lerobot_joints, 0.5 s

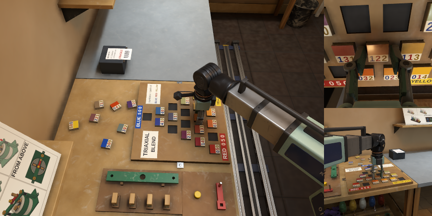R joints 47 87 76 76 0 -87 -47, 465 -449 30, 0 0 -100, 0 -100 0, 42. Torso joints 648. Base. Camera 594 131 842, 2 -60 -80, -100 -3 0
{"j1.pos": 47.3, "j2.pos": 87.2, "j3.pos": 75.8, "j4.pos": 75.8, "j5.pos": 0.1, "j6.pos": -87.2, "j7.pos": -47.3, "grip.pos": 44, "t1.pos": 648.0, "forward.pos": 0.0, "left.pos": 0.0, "turn_left.pos": 0.0}

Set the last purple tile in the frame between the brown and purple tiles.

{"j1.pos": 46.8, "j2.pos": 89.7, "j3.pos": 79.1, "j4.pos": 79.1, "j5.pos": 0.1, "j6.pos": -89.7, "j7.pos": -47.1, "grip.pos": 44, "t1.pos": 648.1, "forward.pos": 0.0, "left.pos": -0.1, "turn_left.pos": 0.0}
